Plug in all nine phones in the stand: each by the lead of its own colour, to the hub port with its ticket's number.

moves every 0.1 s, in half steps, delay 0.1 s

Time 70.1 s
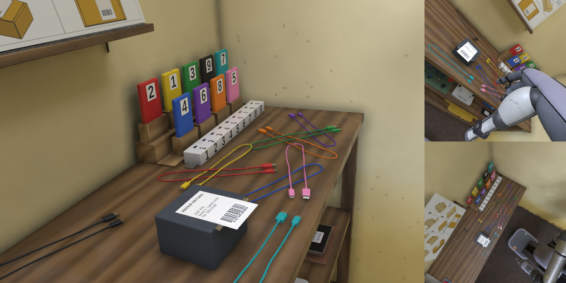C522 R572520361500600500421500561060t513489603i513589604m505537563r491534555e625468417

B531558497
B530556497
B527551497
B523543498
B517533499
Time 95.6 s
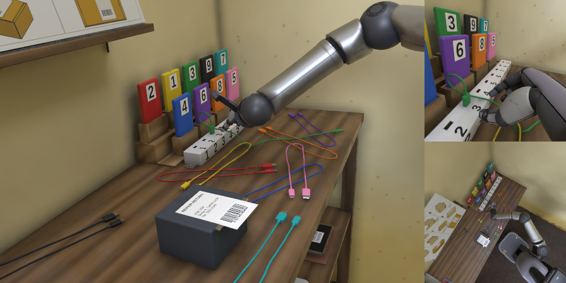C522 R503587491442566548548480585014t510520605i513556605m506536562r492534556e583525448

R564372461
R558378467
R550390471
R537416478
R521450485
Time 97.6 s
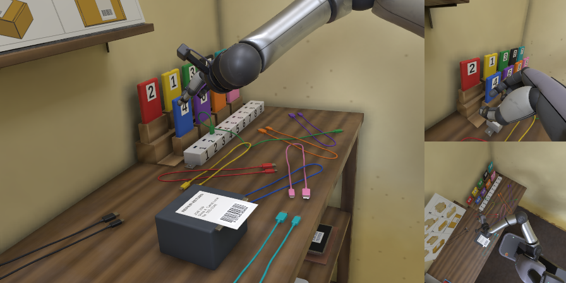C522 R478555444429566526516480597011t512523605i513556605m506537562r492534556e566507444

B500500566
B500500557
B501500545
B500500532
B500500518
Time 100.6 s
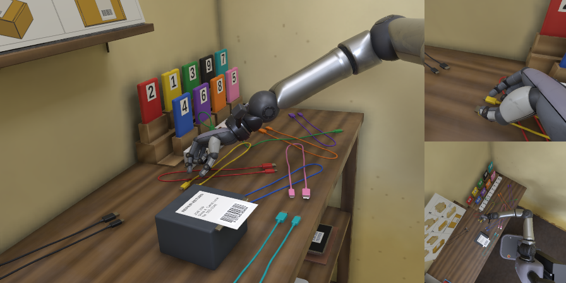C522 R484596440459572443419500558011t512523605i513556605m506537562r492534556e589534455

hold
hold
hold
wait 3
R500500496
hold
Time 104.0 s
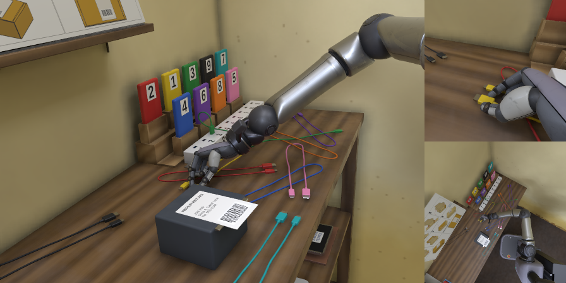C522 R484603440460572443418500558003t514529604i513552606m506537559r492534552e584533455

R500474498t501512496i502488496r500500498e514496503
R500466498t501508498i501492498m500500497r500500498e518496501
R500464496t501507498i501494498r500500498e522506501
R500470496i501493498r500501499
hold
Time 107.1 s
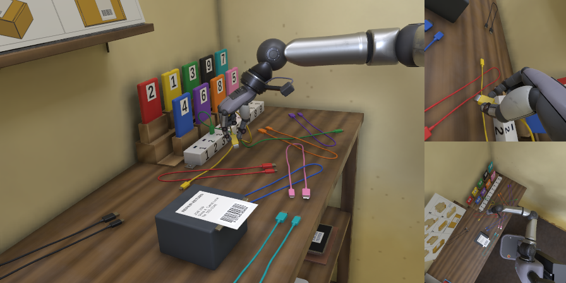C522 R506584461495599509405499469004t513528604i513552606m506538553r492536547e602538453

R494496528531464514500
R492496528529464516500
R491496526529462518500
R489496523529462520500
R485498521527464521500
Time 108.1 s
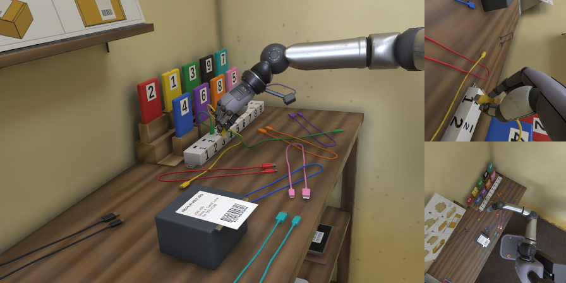C522 R500583472457583535434497425004t513528604i513552606m506538553r492536547e602540453

R476504507521462527500
R470506506518464529500
R453516511513472523500
R439524517507480516500
R437528523
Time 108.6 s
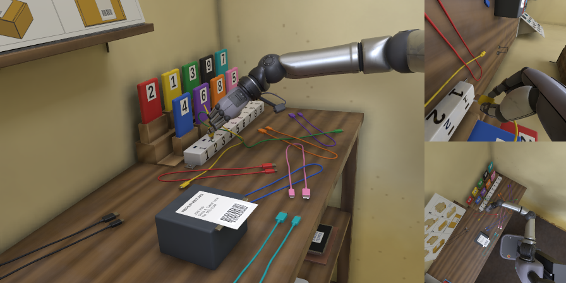C522 R493584474435570531454496411004t513528604i513552606m506538553r492536547e598541454

R445524525504498502500t501511497i502488496
R463516520t501513496i502486495
R479508509t502515495i503485494
Rt501510497i502489496m500500499
Rt501509497i501491497
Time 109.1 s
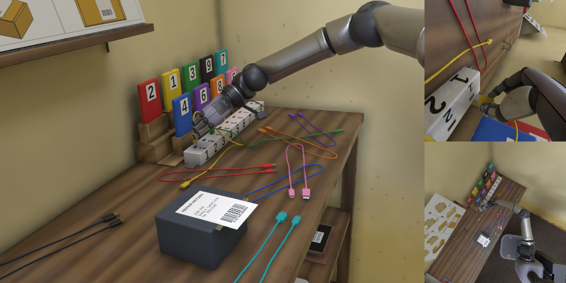C522 R483589478433568530456497410004t514528605i513551605m506538553r492536547e580527454

hold
hold
hold
hold
R500496498
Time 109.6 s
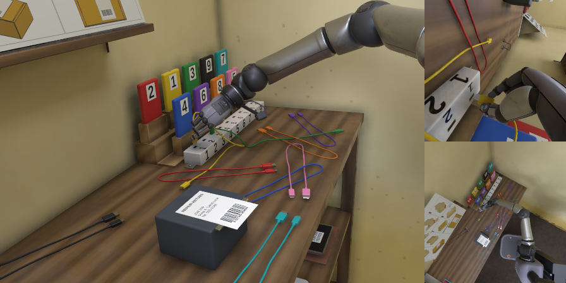C522 R483589478433568530456497410004t514528604i513551605m506538552r492536547e580526454

hold
hold
hold
hold
R500498498506494498500
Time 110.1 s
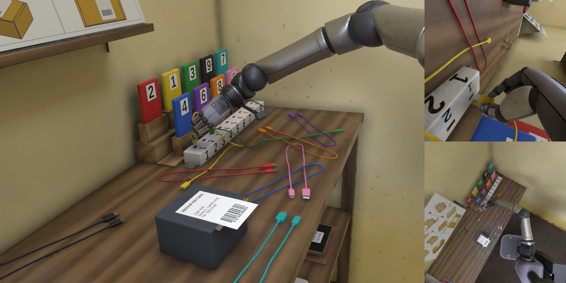C522 R483589478433568530456497410004t514528604i513551605m506538552r492536547e580526454

R498500500510490495500
R498502500
R500504500504494496500
R500506498
R502506498
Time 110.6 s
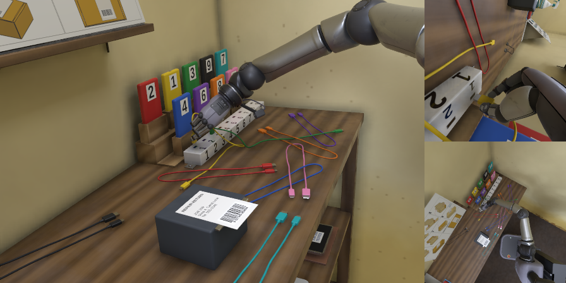C522 R483589478434568530460502408004t514528604i513551605m506538552r492536547e578525454

R502506498
R502504498
R500504498
R500506498
hold
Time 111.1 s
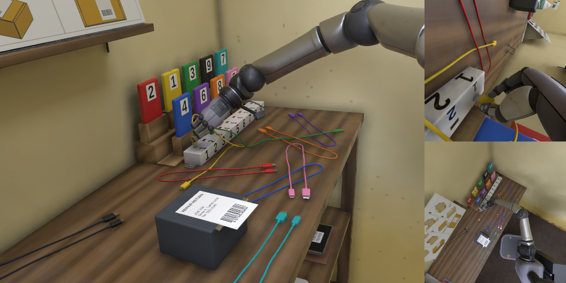C522 R483590478433568530461502408004t514528604i513551605m506538552r492536547e577526454

Rt501511497i502490497
Rt501512497i502488496
R500502498t502514496i503486495
Rt502516495i502484494
Rt503517494i503482493
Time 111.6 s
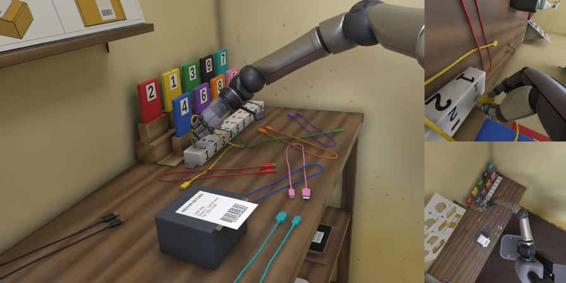C522 R483591478433568530461502408004t513528605i513551605m506538552r492536547e576526454

Rt503519493i503481492
Rt504525490i505476489
R502502500496500502500t505529487i506472486
R502504502492500506500t505529486
R504508502486502507500
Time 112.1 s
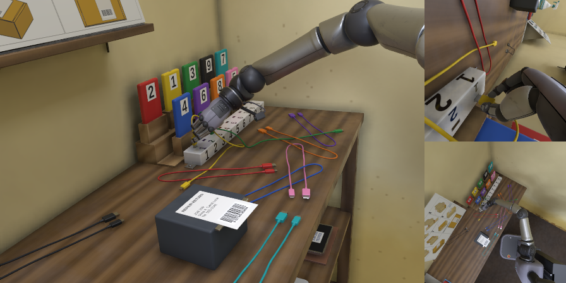C522 R483591478433568529461501408003t513529605i513551605m506538552r492536547e576526454

R502510504485502509500
R502512502486502507500i506471485
R500512504490500507500
R500512502492500504500
hold
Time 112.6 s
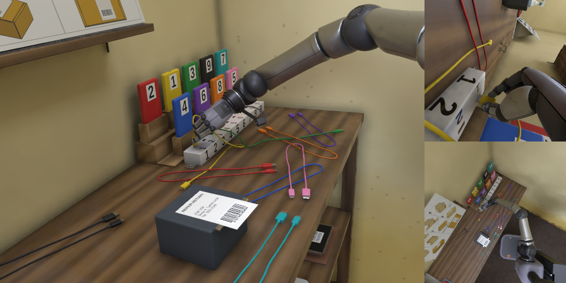C522 R483592479429566524460490409002t512530604i513551605m506538552r492536547e575528454

hold
hold
R498510498502500498500
R498512498502498496500
R498516498
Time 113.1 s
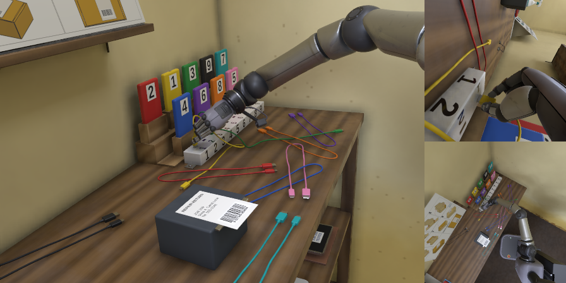C522 R483592479429566523460489409002t512530604i513551605m506538552r492536547e574529454

R498518500502498494500
R496518500504500492500
R496512500505500490500
R498506498501500490500
R498508500496500492500
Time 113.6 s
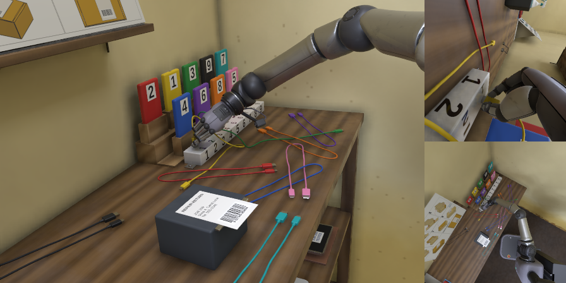C522 R483593479431568524461492408002t512530604i513551605m506538552r492536547e573528453

R500510502490500503500
R502510502487500513500
R504510502493500518500
R504510500501500514500
R500508498506500502500t507527487
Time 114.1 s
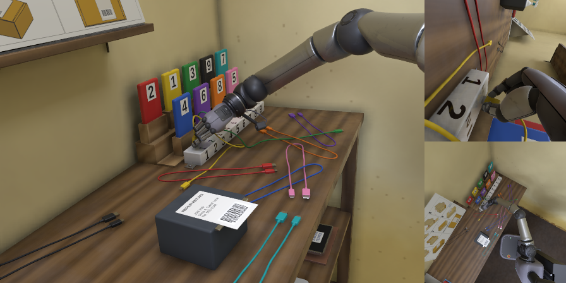C522 R483594479427566520461485409002t512530604i513552605m506538552r492536547e572530453

R498506498508500492500
R498506498507500488500
hold
hold
hold
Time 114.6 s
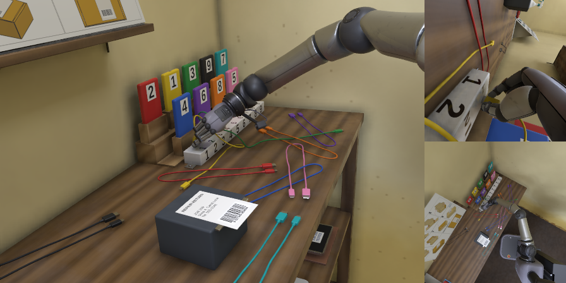C522 R483594479429567522461489408002t513530604i513551605m506538552r492536547e573529453

hold
R498510498502500496500
hold
R496514500502502494500
R496516500502502494500
R496516500505502490500
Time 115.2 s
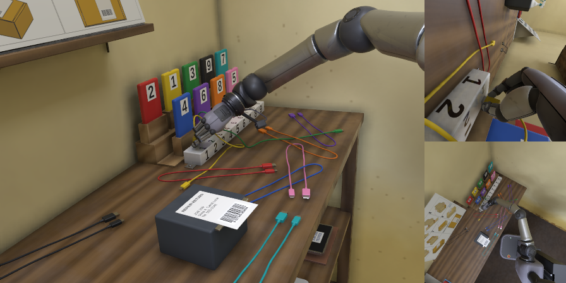C522 R483594479430567523461491409002t513530604i513551605m506538552r492536547e573529453

R496516500505500488500
R496514500501500488500
R496514500494500492500
R500514502488500503500
R502516502487500513500
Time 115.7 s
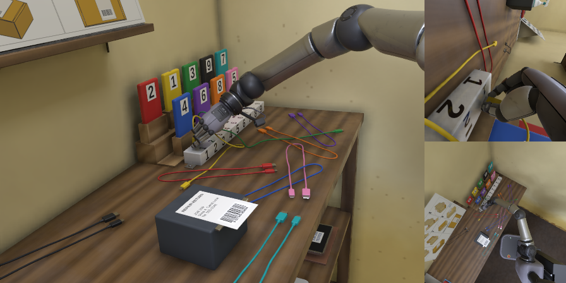C522 R483594479433571524460493409002t512530604i513551605m506538552r492536547e571528453

R502516502493500518500
R500514500501502514500
R498514500506500500500t509527487i506471486
R496512500509500490500
R496512500507500486500
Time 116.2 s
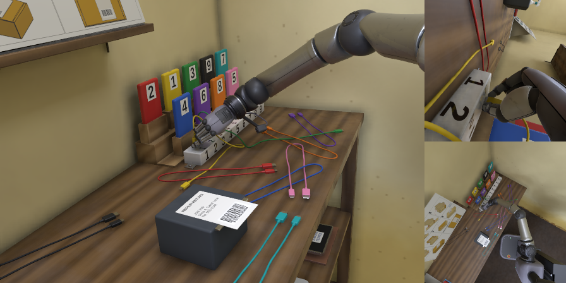C522 R483595479427565522461487409002t511530604i513552606m506538552r492536547e573530453

hold
hold
R498512500
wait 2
R498514500
R498514500500502498500
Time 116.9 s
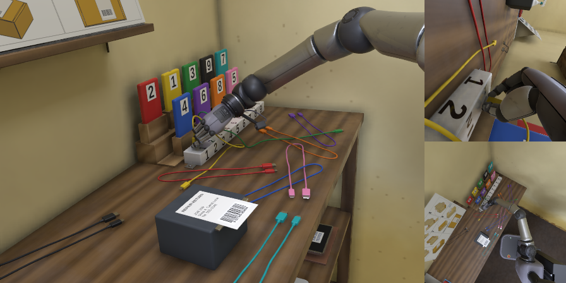C522 R483595479430568524460491409002t512530604i513552606m506538552r492536547e572529453

R498516500
R496518500500502496500
R496518500502502492500t510527487i506471485
R496518500505502488500
R496518500501500488500t505527487
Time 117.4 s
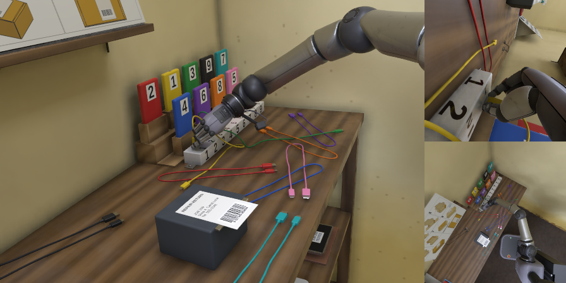C522 R483595479431568525459492409002t511530604i513552606m506538552r492536547e572529453

R496518502495500490500
R498520502488500501500
R500520504487500511500
R500520502493500516500
R500518502501500512500
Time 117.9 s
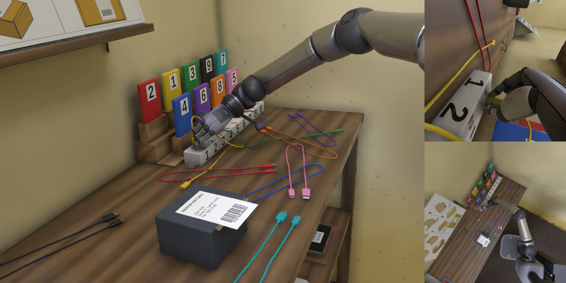C522 R483595479430568522459486410002t509531604i513552606m506538552r492536547e571530453

R496518500508500500500
R496516500509500490500
R494514500507500486500
hold
hold
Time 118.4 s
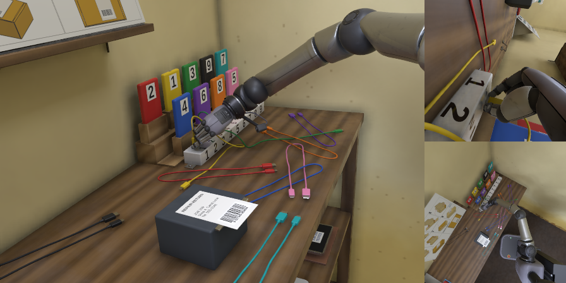C522 R483595479430567524459489410002t509531604i513552606m506538552r492536547e572530453

hold
hold
R498506500t506523490i505474488
R500494496t505520492i504477490
R500488496t505518493i504479492
R500482496t504516494i503481493
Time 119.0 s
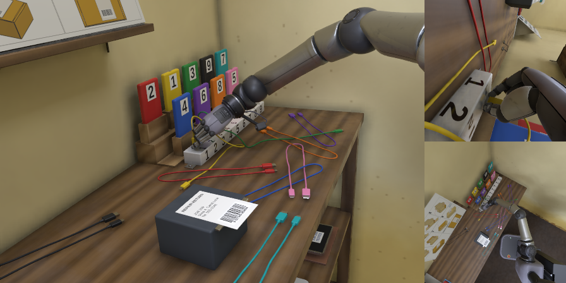C522 R483595479431568524459490410002t510530604i513552606m506538552r492536547e573529453

Rt503515494i501482493
Rt502512496i500485495
R502492496i501484494
Rt502509498i501489497
Rt501506499i500492498m500500501
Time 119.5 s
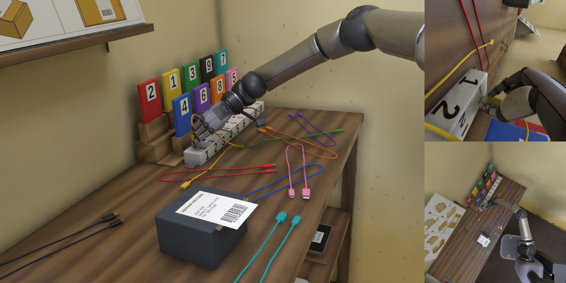C522 R483593478431569524458490410003t511529604i514552606m506538552r492536547e575528454

Rt501507498i500493498r500500501
Rm500499502
Ri501493498
R508494496t501509497i501491497
R532482492t501510497i502490497
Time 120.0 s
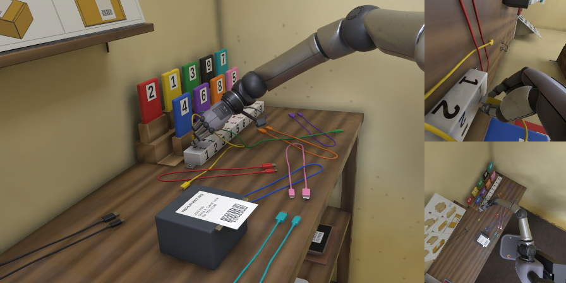C522 R483593478431569524459490410004t511528604i513553606m506537554r492536548e575528454

R555472483500498500500m500501499
R560470461498490494500r500500499
R549476441495480486500t501510497i501489497
R534484426493472478500t501512496i501487496
R526488423494466472500t502514495i502486495
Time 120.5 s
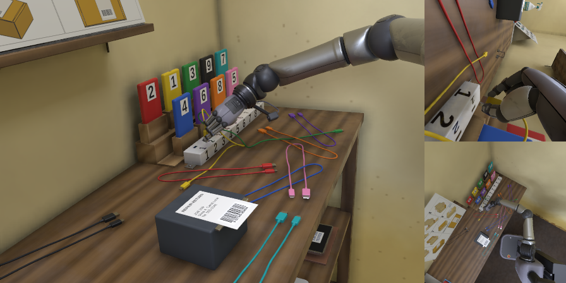C522 R492588474432571520462490408004t511529604i513552606m506538553r492536547e590535455

R526492423496464470500t502516494i503484494
R528492427496462468500t502517493i503482493
R532494432496464468500t502516494i502484494m500500499
R534494436498462468500t502510497i501490497
R535496442500462468500t503512496i502488496
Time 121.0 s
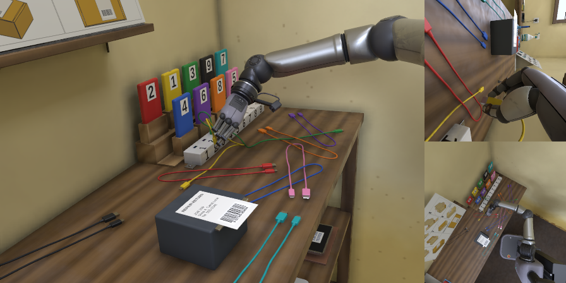C522 R498587458445584503484493402003t510529604i513552606m506538553r492536547e590534455

R537494448502462468500t503509497i502491497
R539496454502462468500t502509497
R538496458504462468500
R538498464506462468500
R538498470508462470500e466476496
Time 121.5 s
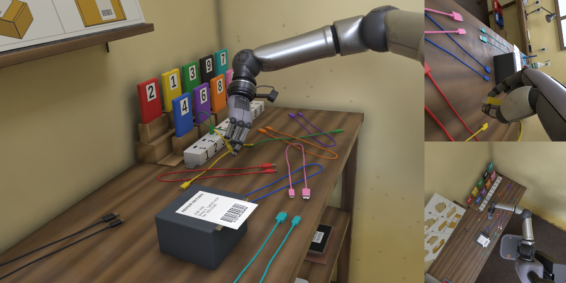C522 R506587448466594491509494401004t511528604i514552606m506538552r492536547e584529455

R537500478510464470500e468478494
R537500484510464470500e464482494
R535502490512462471500e456478492
R532502494514462471500e454476490
R528502500515462473500
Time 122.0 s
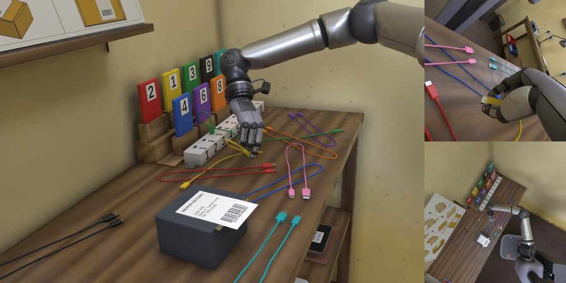C522 R514587443489599492534496406004t511528604i514552606m506538552r492536547e577524454

R526502505517462473500
R523504511517462473500
R519504515519462475500
R515506521519462475500
R509506525521462477500
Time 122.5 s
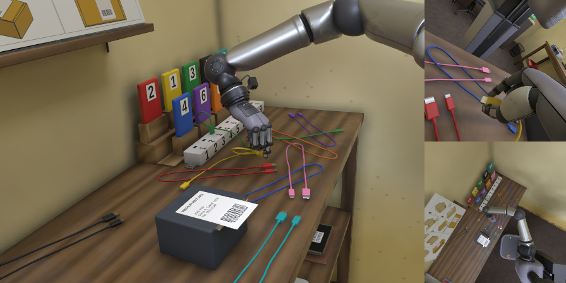C522 R520588445509600503557498418004t511528604i514552606m506538552r492536547e568519451

R504506528523462477500
R498506530523462479500
R492506532525462481500
R488508535525462483500
R482508537527462483500
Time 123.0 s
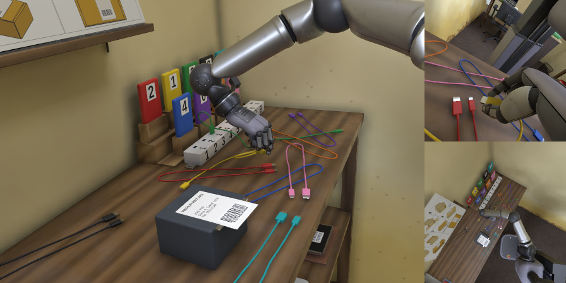C522 R521590452521595523577498436004t510528604i514552606m506538552r492536547e557517446

R478510539529462484500
R470510538529462486500
R464510540529460488500
R458510540529460490500
R452512539530462492500t501511497i501490497
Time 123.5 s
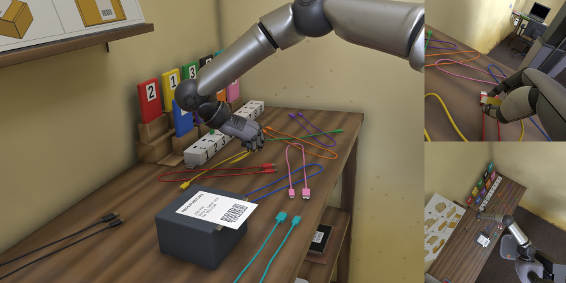C522 R516592461522586546591499459004t510528604i514552606m506538552r492536547e546517438

R450516535530464494500t501513496i501488496
R450520533528466494500t502514496i502486496
R463534522520474495500t503516495i502485495
R479544511t503517494i502483494
R494544502t503516494i502484494
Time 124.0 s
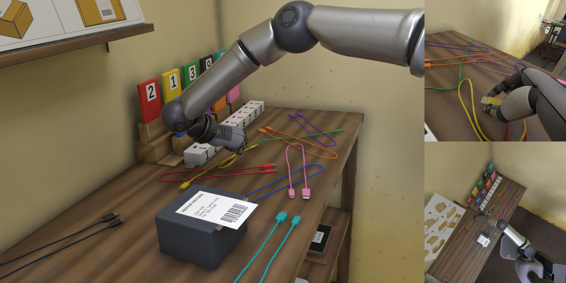C522 R506595469512574566598500482003t509529604i514552606m506538552r492536547e536523430

R500534498t503510497i502489497
R502522496t503509497i502491497
R502514496t502507498i501492498
Rt500503499i500497499
Rt499500500i499500500
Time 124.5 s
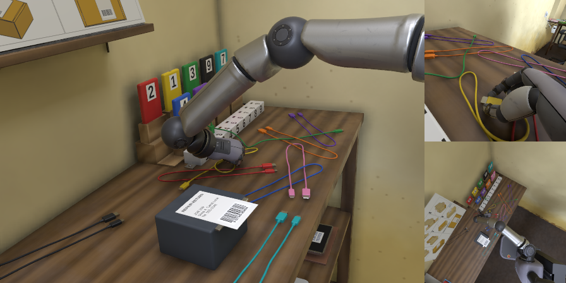C522 R505602470511573568599500485003t511529604i514553606m506538552r492536547e533529427

R502504500t498498500i500501500
Rt498496500i500502500
Rt497495500i500503499
Rt499485500i500509499m500499504r500499503
Rt500482501i500511499m500499505r500498505
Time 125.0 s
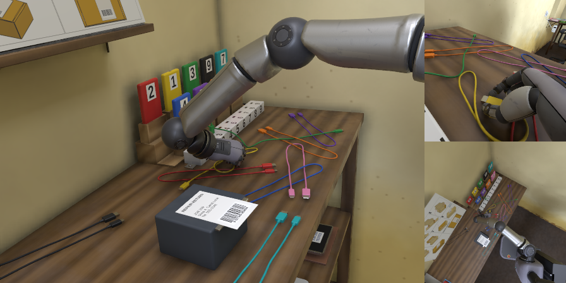C522 R505603469511573568599500485006t512528604i513556606m506538552r492536547e533529427

Rt500480501i500506500m499500505r500498506
Rt499485500m499500505r500499505
Rt498489499m500500505
Ri500499500r500500502
Rt499505500i500496499
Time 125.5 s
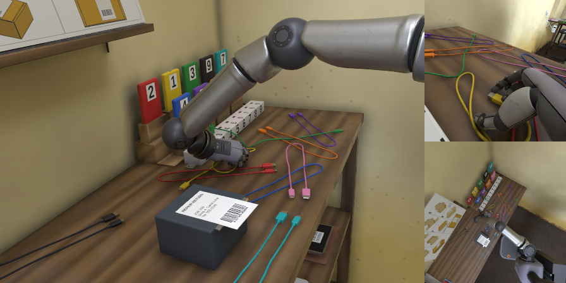C522 R505603470511573568599500485030t513508604i513565606m505537560r492534554e533529427

R500492494496500502500t500516499i501490498m500500499r500500499e508492508
R499484490492500502500t501523498i502484497m500500497r500500497e515486515
R499476486488500503500t501521497i502485497e515474515
R499470482486500503500t499495501i498508501m500500502r500500502e515474517
R499468482484500503500e513470513
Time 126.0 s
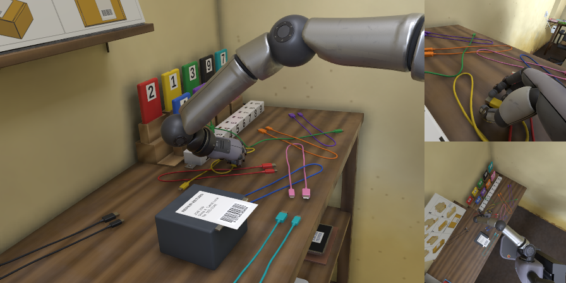C522 R505601469510575565599500485004t514526602i515550603m506537559r492534553e535527429

R499468482484500501500i498513502e515474513
R501470486484500501500
R501472488486500501500
R500472492486500503500
R500474496486500503500
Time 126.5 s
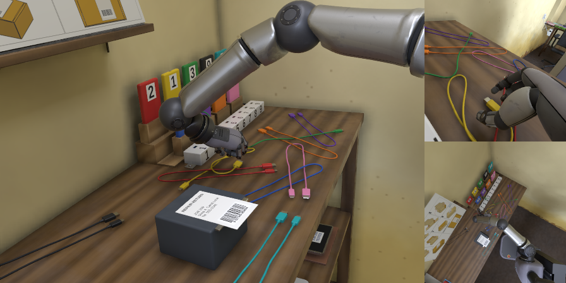C522 R504596465509582556599500485022t512515604i513564605m506537562r492534556e537522432

R502472498484500503500
R502470498484500503500
R502466500484500503500
R502464500486500501500
R502470500490500501500
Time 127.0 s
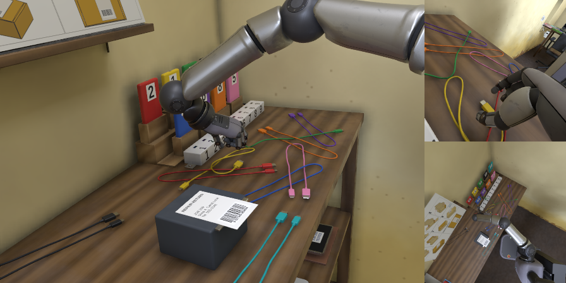C522 R504591465507588547599500485023t512515604i513564605m506537562r492534556e541518434

hold
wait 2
R500498498
hold
R510494493t500505500i500496500
R529482484
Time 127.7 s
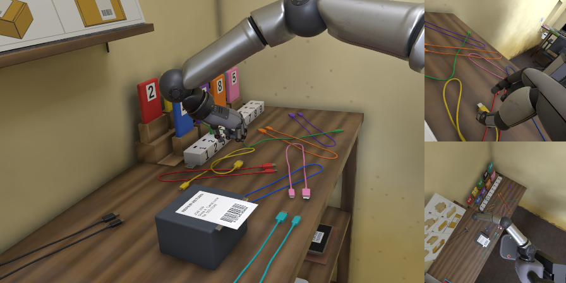C522 R504587465506590543599500485023t512515604i513564605m506537562r492534556e542516435

R552468473i500496500
R572456464t500504500i500496500
R568448464i500496500
R539442478t500501500i500498500
R502444498t501504499i501496499r500500499e510470495
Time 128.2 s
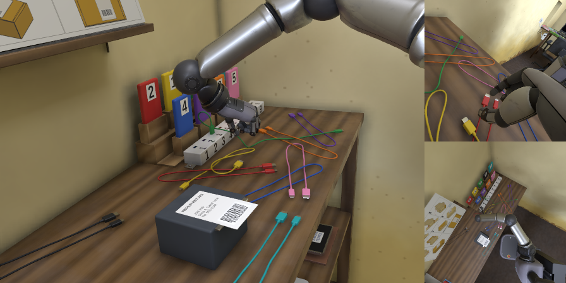C522 R514581460506590543599501485014t512521604i513558605m506537562r492534556e552509441

R467454514t500501500i500499500r499500500
R457470520t500504499i500496499r500500499
R467484514t501509498i501490498m500500498r500500498
Rt500500501i500500501m499500500r501500500
Rt500502500i500499500
